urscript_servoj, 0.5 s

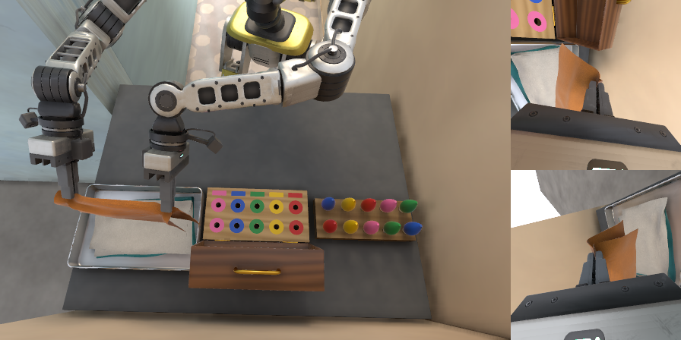R joints 68 24 -44 71 -139 67 -72, 704 -173 1017, 74 17 -66, -64 -15 -75, 2. L joints 94 6 -94 67 -133 77 -10, 658 25 1019, 74 16 -66, 64 15 75, 2. Torso joints 387. Base. Camera 730 227 1561, -35 -11 -93, -35 94 2
servoj([1.1786, 0.4200, -0.7762, 1.2319, -2.4201, 1.1683, -1.2609]) # right
rq_move(249) # right
servoj([1.6417, 0.1036, -1.6326, 1.1706, -2.3217, 1.3388, -0.1713]) # left
rq_move(250) # left
set_torso([0.387])
set_base([0.000, 0.000, 0.0000])

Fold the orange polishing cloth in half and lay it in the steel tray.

servoj([1.2031, 0.3130, -0.7508, 0.8382, -2.2736, 0.7689, -1.6148]) # right
rq_move(246) # right
servoj([1.5652, -0.0972, -1.7298, 0.8246, -2.4983, 1.2231, -0.0716]) # left
set_base([0.000, 0.000, -0.0001])
